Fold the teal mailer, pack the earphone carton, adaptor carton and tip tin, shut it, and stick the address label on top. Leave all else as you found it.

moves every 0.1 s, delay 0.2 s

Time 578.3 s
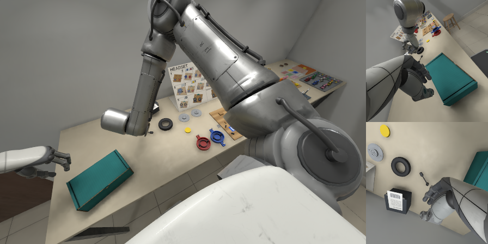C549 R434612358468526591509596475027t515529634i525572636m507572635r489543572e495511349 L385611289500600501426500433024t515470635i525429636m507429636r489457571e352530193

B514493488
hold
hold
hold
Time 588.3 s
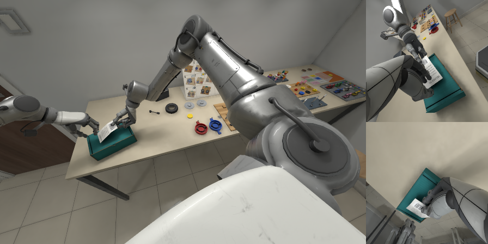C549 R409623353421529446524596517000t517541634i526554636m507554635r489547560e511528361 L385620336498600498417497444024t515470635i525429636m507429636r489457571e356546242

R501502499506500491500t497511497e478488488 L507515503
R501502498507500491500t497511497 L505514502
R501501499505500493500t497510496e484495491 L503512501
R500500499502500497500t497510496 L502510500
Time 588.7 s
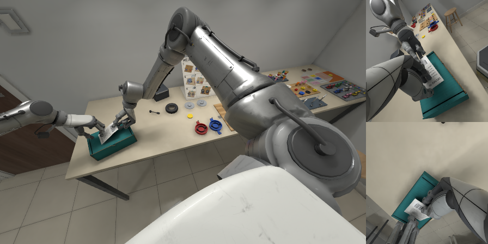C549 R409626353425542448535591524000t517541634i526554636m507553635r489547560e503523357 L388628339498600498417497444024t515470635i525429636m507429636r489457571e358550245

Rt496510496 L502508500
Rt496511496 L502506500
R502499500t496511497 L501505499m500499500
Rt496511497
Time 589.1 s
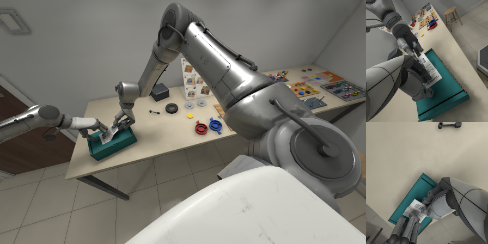C549 R408627353428548450540587528000t517541634i526553635m507554635r489547560e499521355 L389632339498600498417498444023t515470635i525430636m507430635r489457571e359553246

Rt496511497
Rt496511497m499495497 Lm500498501
Rt496511496
Rt496511496 Li501498500m500497501
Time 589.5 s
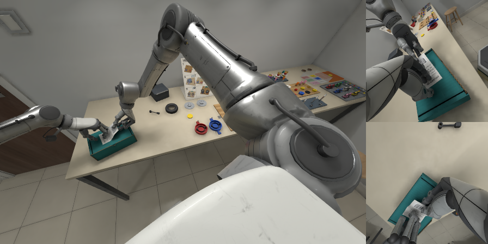C549 R408627353428548450540587528000t517541634i526553635m507554635r489547560e499521355 L389633340499600499417498444023t515470635i525431635m507431635r489457571e359554246

Rt498507498i499498499m500496498
R502499500t499502500i500499500m500499500
Rt500499500i500501500m500501500 Li500498501m500497502
R503498500e504505503 Li500497501
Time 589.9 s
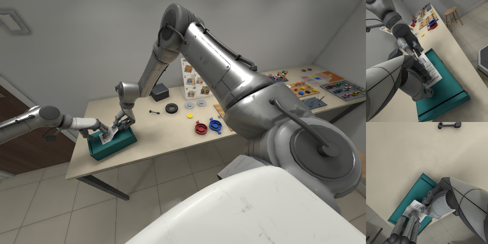C549 R408627353428548450540587528000t517541634i526553635m506554635r489547560e499521355 L389633340499600499417498444023t515470635i526430635m507430634r489457571e359554246

R504498502t500499500i500501500m500501500e507507505 Lm500496502
R509498506499500501500t500499500i500501500e514510509 Lm500496502
R515497510498500503500t499496500i500503500m500503499e521511512
R521496513497500504500t499493500i500509499m500508498r500498504e528512514 L501505498499499501500m500498502
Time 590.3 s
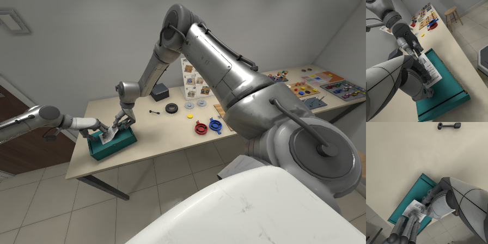C549 R409627353428549450540587528000t517540635i526556636m506557636r489547560e500522356 L389633340499600499417498444023t515469634i525430635m507430635r489457571e359554246

R526498516497500505500t499491500i499515499m500511498r500497507e533514515 Lm500501502
R530503520495501507500t498490499i499517497m500513497r500497507e541523517 Li500502500m500503502
R531510521494501509500t499491500i498513497m500512498r500499506e542531516
R522519514494500509500t499495500i499504500m501511501r500500504e535539512 Lm500502501
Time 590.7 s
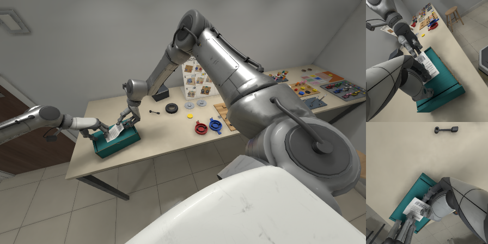C549 R416626358426543448535590525018t516533635i527568636m506568636r489545564e511526361 L389632340499600500418499443027t515470634i526427636m507425636r489457571e359554246

R512525507495500508500t500499500i500501502m501514504r500500503 Lm500502501
R503525501495500505500i501503503m501519506
R497521496496500504500i502511504m501519507
R494518493i503518505m501523508
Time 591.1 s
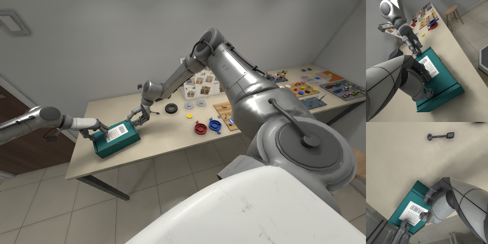C549 R424630365421529446524596517023t514526634i524566632m506564629r489544571e525539367 L388633340498600500418498443024t515470635i526429636m507430635r489457571e358554246

R492516491499500501500i504525506m501528510
Ri504530507m502533511 Lm501497501
Ri505536508m502535512 L498504499
Ri505540507m502539512 Lm501493502
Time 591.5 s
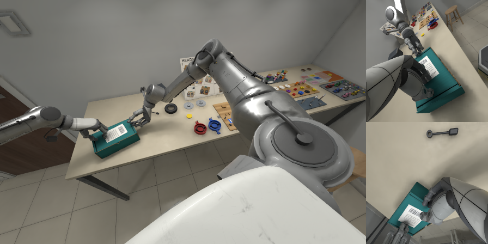C549 R423633365420525445520597515014t515526634i523555629m506559626r489544571e526545367 L388633340498600499418498443021t515470635i525431635m506434635r489457571e357554247

Ri506544507m502542512 Li500497501m500493502
Ri506546505m502544511 Lm500492502
Ri507549504m502545510 Li501496501m500492502
Rm503545510 Lm500492502
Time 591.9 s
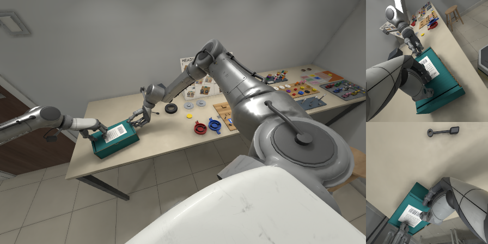C549 R423633365420524445520597514016t515526634i523558631m506561628r489544571e526545368 L387633340498600499418497443021t515470635i525432635m507433635r489457571e357554247

Li501495501
R494515493 L502504502m501493502
R495513494 L506504504
R497511495 L509504506i501495501e504498508
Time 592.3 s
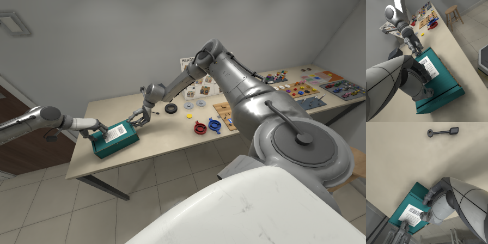C549 R423632366420524445520597514018t515526634i524560632m506562629r489544571e526545368 L387633340498600499418497443023t515470635i525431635m507430635r489457571e357555247

R498510496m503543509 L511504507
R498511497 L513504508
L514505509m500495503
L515505511
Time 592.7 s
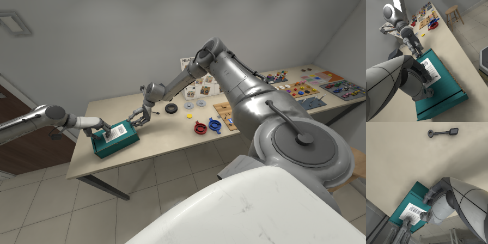C549 R423631366420524445520597514024t515526634i524566633m507568631r489544571e527543368 L391633343498600499418498443024t515470634i526430635m507428635r489457571e359554250

Rm502538507 L515505511m500495503
Ri507539501 L516505511
L516504511e508499513
L515505511
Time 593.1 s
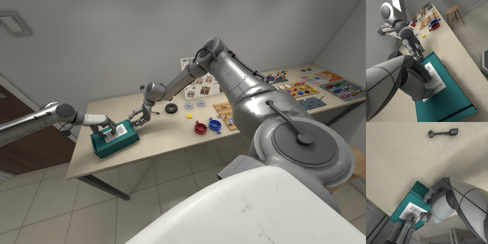C549 R424630366420524445520597514026t515526634i525568634m507570632r489544571e527543368 L398633347498600499418498443023t515470635i526430635m507430635r489457571e361555255

L513505511
L512505509m500493503
L510505508
L506505505m500492503
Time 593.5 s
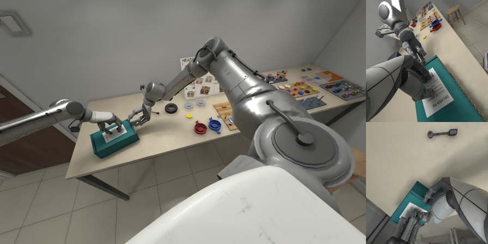C549 R423630366420524445520597514027t515526634i525569634m506570633r489544571e527543368 L404632352498600499418498443024t515470635i526429635m507430635r489457571e364554260

Li500497501
Lm501492503
Rm503538505
Lm501491503
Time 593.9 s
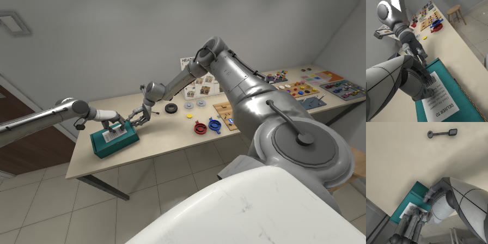C549 R423630366420524445520597514027t515526634i525569634m506570633r489544571e527543368 L407632354498600499418498443024t515470635i526429636m507430635r489457571e366554262

R502510499t500497500i506541499m503541504 L499498500t499503499i500493500m501488502
R508501503t499494500i506544498m503544503 L497487498t499507500i500489500m501483502
R517490509t498491500i505545496m502546500 L491475495t498510500i500491499m500482500e493482492
R524478514t498489500i503542495m502544498 L485467490t498511500i500493499m499494498e490477487
R526464515t498489499i500519496m500522496 L480466482t498511500i500493500m499498498
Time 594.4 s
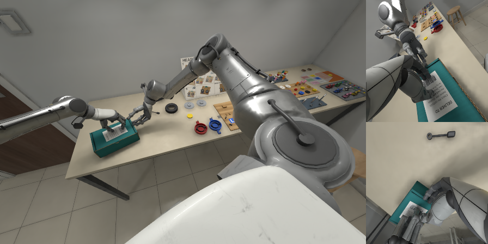C549 R426627367420524445520597513043t514522634i526582635m507581636r489544571e530541368 L407629352498600499418498443040t515474634i526420636m508416637r489457571e366553261

R527451515t499491500i496486503m499486500 L475467473i500494500
R521462509i497478504m498477501 L471474465
R509483503i498483503m499481501 L469481462500500499500e484491464
Ri499492501m499491500 L467487461500500498500e485493462
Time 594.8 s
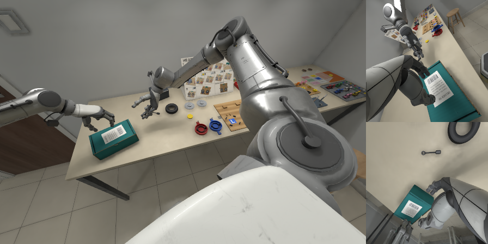C549 R438612373420524446520597514081t512510634i527606634m508608635r489544571e542530366 L397615343498600499418497443058t513486634i526412635m507411635r489457571e360544250

L466489461e487494460
L466488460500500499500e489494461
L468487459500500499500e492493462
Re494501500 L478490470
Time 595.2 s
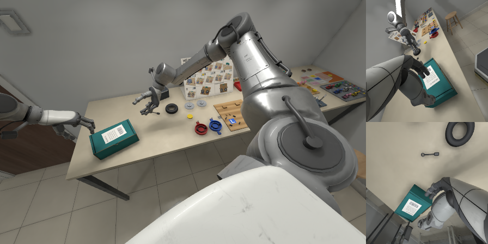C549 R439611374420524445520597514070t512508634i525594636m507594635r489544571e545528366 L384609326499600500418499443059t512486634i526411635m507411635r489457571e353539232

L491496487
hold
hold
hold
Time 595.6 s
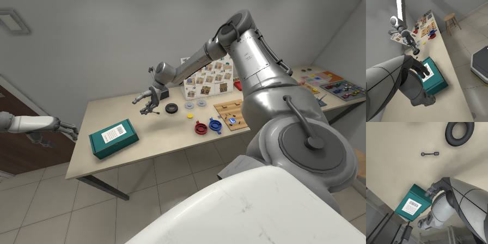C549 R439609374420524445520597514070t512508634i525594636m507594635r489544571e544526367 L375605317500600500418500443059t512487634i526411635m507411635r489457571e351535220

hold
hold
R501499497 L501500498
R501499498
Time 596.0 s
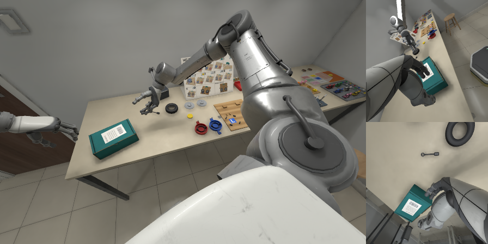C549 R439610374420524445520597514070t512508634i525594636m507594635r489544571e544527366 L376605317500600500418500443059t512487634i526411635m507411635r489457571e351536220

hold
hold
hold
hold
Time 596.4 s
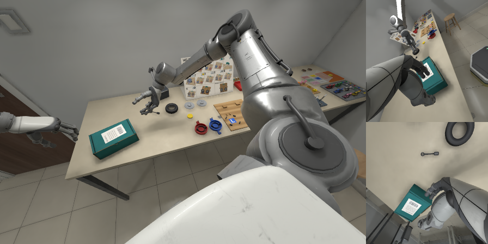C549 R439610373420524445520597514070t512508634i525594636m507594635r489544571e544526366 L376606317500600500418500443059t512487634i526411635m507411635r489457571e351536220

hold
hold
hold
hold
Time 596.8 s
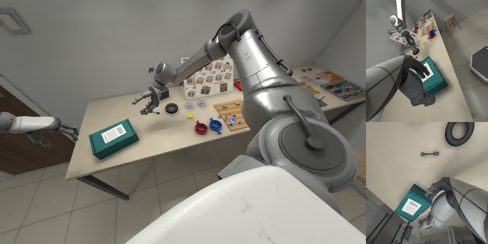C549 R439610373420524445520597514070t512508634i525594636m507594635r489544571e544526366 L376606317500600500418500443059t512487634i526411635m507411635r489457571e351536220

hold
hold
hold
hold
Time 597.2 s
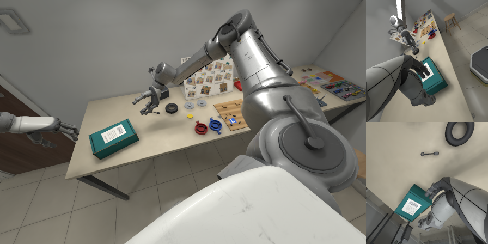C549 R439610373420524445520597514070t512508634i525594636m507594635r489544571e544526366 L376606317500600500418500443059t512487634i526411635m507411635r489457571e351536220

done
